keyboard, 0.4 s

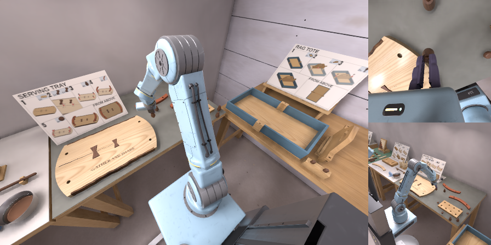R -193 517 555, -5 94 32, 98 -1 19, 11. Base. Camera 616, 0 75 67, 100 0 0

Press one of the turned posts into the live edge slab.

> a64 f2 s37 q8 x11
